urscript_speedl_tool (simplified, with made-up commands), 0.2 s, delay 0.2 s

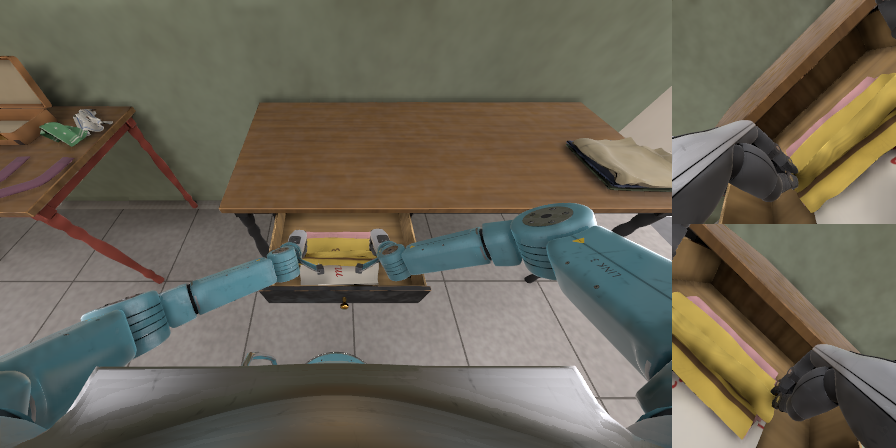R 127 669 364, 0 99 14, -1 -14 99, 0, tips 14 42 123, 22 49 125, 5 43 122. L -111 669 360, 0 99 14, 1 14 -99, 0, tips 14 -37 124, 21 -48 125, 5 -45 123. Base. Head 0 55. Camera 1399, 0 82 57, 100 0 0

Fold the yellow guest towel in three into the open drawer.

right: speedl(in_tool([0.003, -0.051, 0.023, 0.09, -0.04, 0.00]), a=5)
right: rq_move(255)
right: set_thumb([0.000, 0.000, 0.000])
right: set_index([0.000, 0.000, 0.000])
right: set_middle([0.000, 0.000, 0.000])
left: speedl(in_tool([0.000, 0.048, 0.020, -0.11, 0.00, 0.02]), a=5)
left: rq_move(255)
left: set_thumb([0.000, 0.000, 0.000])
left: set_index([0.000, 0.000, 0.000])
left: set_middle([0.000, 0.000, 0.000])
set_base([0.000, 0.000, 0.00])
set_head([0.00, 0.00])
